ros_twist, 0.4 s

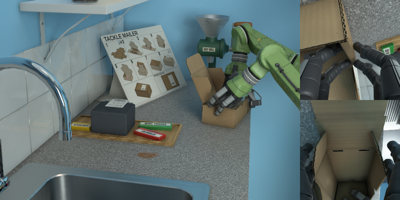R 446 -140 37, 2 29 -96, -100 5 0, 126, tips 19 -73 147, 18 73 147, -18 73 147, -18 -73 146. L 462 38 63, 65 -1 -76, 23 96 18, 9, tips 19 12 147, 18 -13 147, -18 -6 147, -18 15 147. Base. Camera 121 1423 532, 37 -88 -30, -92 -40 1

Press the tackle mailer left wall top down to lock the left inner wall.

right_twist: {linear: {x: -0.001, y: 0.000, z: 0.001}, angular: {x: 0.00, y: 0.00, z: 0.00}}
right_gripper: {position: 0.126}
right_thumb: {thumb_x: 0.000, thumb_y: 0.000, thumb_z: 0.000}
right_index: {index_x: 0.000, index_y: 0.000, index_z: 0.000}
right_middle: {middle_x: 0.000, middle_y: -0.003, middle_z: 0.001}
right_ring: {ring_x: 0.000, ring_y: 0.000, ring_z: 0.000}
left_twist: {linear: {x: 0.008, y: -0.003, z: -0.017}, angular: {x: 0.14, y: 0.63, z: 0.12}}
left_gripper: {position: 0.000}
left_thumb: {thumb_x: 0.000, thumb_y: -0.027, thumb_z: -0.012}
left_index: {index_x: 0.000, index_y: 0.039, index_z: -0.019}
left_middle: {middle_x: 0.000, middle_y: 0.035, middle_z: -0.018}
left_ring: {ring_x: 0.000, ring_y: -0.038, ring_z: -0.018}
cmd_vel: {linear: {x: 0.000, y: 0.000}, angular: {z: 0.000}}
